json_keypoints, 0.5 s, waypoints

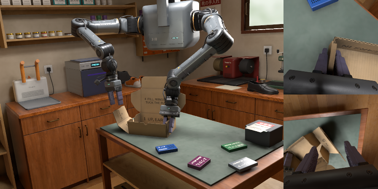R 405 -180 993, 3 13 -99, -38 -92 -13, 68. L 423 123 870, 49 1 -87, 4 -100 1, 20. Base. Camera 1622 620 1359, -86 -45 -22, -45 89 -7
{"right": {"points": [401.8, -196.2, 1111.6, 421.6, -140.0, 998.6, 388.4, -220.6, 986.9]}, "left": {"points": [363.9, 121.4, 975.0, 423.6, 102.5, 870.7, 422.0, 142.6, 870.2]}, "base": [0.0, 0.0, 0.000]}

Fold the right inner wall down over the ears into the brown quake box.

{"right": {"points": [427.8, -278.2, 1050.4, 424.0, -202.1, 948.4, 427.8, -283.1, 923.2]}, "left": {"points": [360.8, 119.2, 967.2, 423.1, 106.0, 864.3, 421.3, 137.2, 864.0]}, "base": [0.1, -0.1, 0.000]}
